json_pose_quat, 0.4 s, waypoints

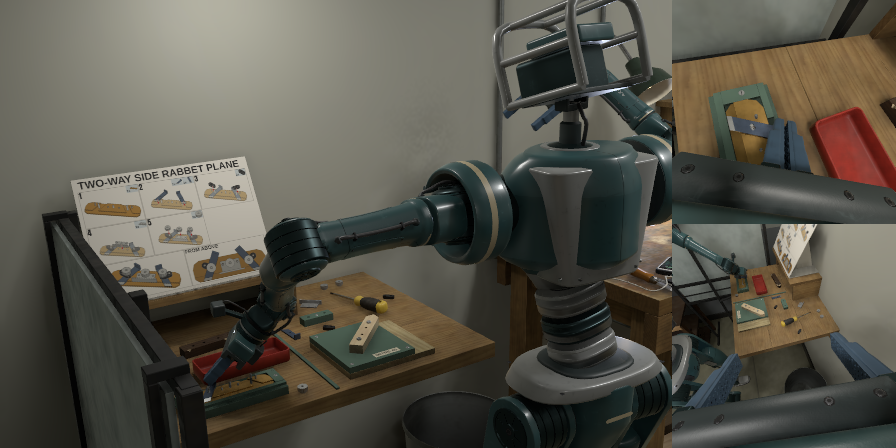R 465 -249 456, 14 81 -58, 99 -7 14, 110. L 327 622 44, 29 61 -74, 90 -43 0, 3. Base. Camera -957 913 714, 88 -40 -27, -42 -90 -5
{"right": {"position": [0.465, -0.249, 0.456], "rotation": [0.264, -0.625, -0.630, -0.377], "gripper": 0.110}, "left": {"position": [0.327, 0.622, 0.044], "rotation": [0.193, -0.788, -0.498, -0.307], "gripper": 0.003}, "base": [0.000, 0.000, 0.000]}

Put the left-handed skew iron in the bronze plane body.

{"right": {"position": [0.466, -0.248, 0.456], "rotation": [0.264, -0.625, -0.631, -0.376]}, "left": {"position": [0.326, 0.620, 0.043], "rotation": [0.189, -0.790, -0.499, -0.303], "gripper": 0.000}}
